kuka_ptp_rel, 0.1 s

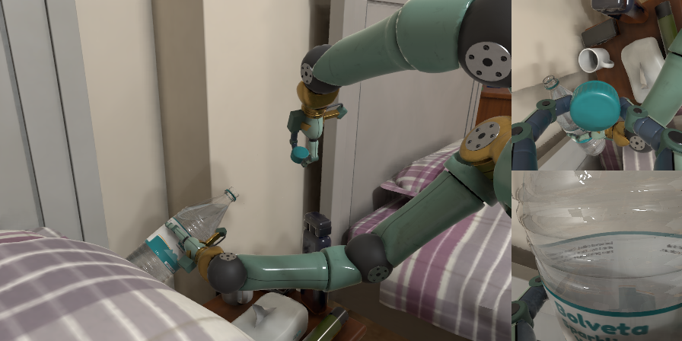R joints 54 5 -12 57 104 60 57, 632 -300 225, 60 -80 -1, -36 -27 -89, 77, tips 0 -30 99, 0 58 89. L joints 152 -15 -119 73 -23 45 174, 399 -233 411, 10 -49 -87, -34 80 -49, 24, tips 0 17 96, 0 -18 96. Torso joints 130. Camera 504 416 605, -4 -95 -32, -100 4 0

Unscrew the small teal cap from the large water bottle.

R: GRIP(62.3)
L: PTP_REL {A1 0.14, A2 0.10, A3 0.03, A4 0.25, A5 0.01, A6 -0.09, A7 0.08}
L: GRIP(9.8)
